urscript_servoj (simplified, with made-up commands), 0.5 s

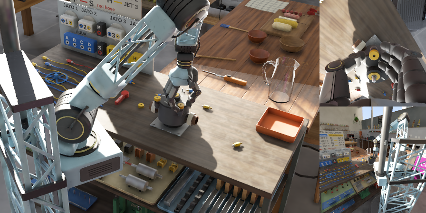R joints 33 38 62 123 -47 48 -107, 569 141 974, 0 -1 -100, -97 26 0, 41, tips 0 -31 176, 30 27 177, 0 33 178, -30 28 177. Torso joints 519. Base. Camera -321 -1158 2010, 43 71 -56, 87 -50 4
servoj([0.5829, 0.6622, 1.0750, 2.1435, -0.8271, 0.8362, -1.8648])
rq_move(186)
set_thumb([0.000, -0.031, 0.176])
set_index([0.030, 0.027, 0.177])
set_middle([0.000, 0.033, 0.178])
set_ring([-0.030, 0.028, 0.177])
set_torso([0.519])
set_base([0.000, 0.000, 0.0000])

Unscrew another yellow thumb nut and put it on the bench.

servoj([0.4844, 0.5220, 0.9172, 2.1420, -0.6148, 0.7659, -1.2327])
rq_move(188)
set_thumb([0.000, -0.032, 0.176])
set_index([0.030, 0.030, 0.178])
set_middle([0.000, 0.030, 0.178])
set_ring([-0.030, 0.029, 0.177])
set_base([0.000, 0.000, 0.0001])
